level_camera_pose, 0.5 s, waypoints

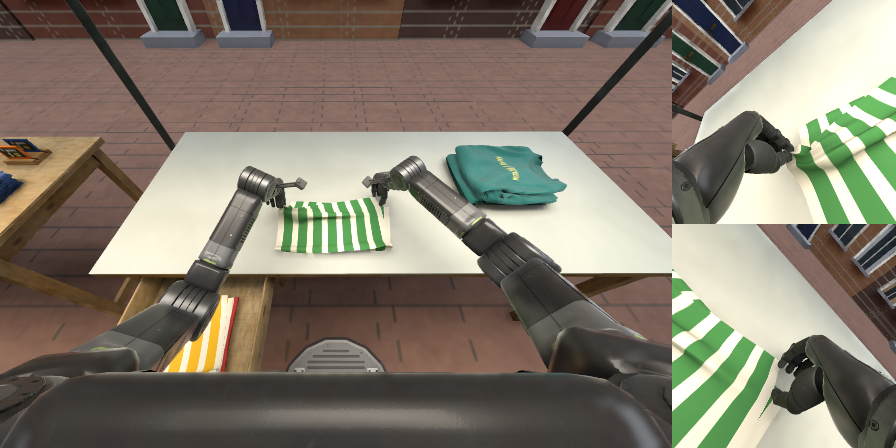R 151 595 539, 1 100 -3, -21 3 98, 32, tips 14 23 124, 22 70 125, 4 70 125, -13 70 122, -27 72 110. L -185 577 496, 0 100 0, 11 0 -99, 0, tips 15 -44 124, 22 -54 127, 4 -45 123, -12 -47 122, -28 -49 109. Base. Head 0 54. Camera 1446, 0 81 58, 100 0 0
R538649385501600497479503598032t500500500i500500500m500500500r500500500l500500500 L454644374500600500511500401000t500500500i500500500m500500500r500500500l500500500 B500500500 E500500

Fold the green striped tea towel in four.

R537650387501600497474503596031i499499500 Lt504469484i497521491m500503498 E499500
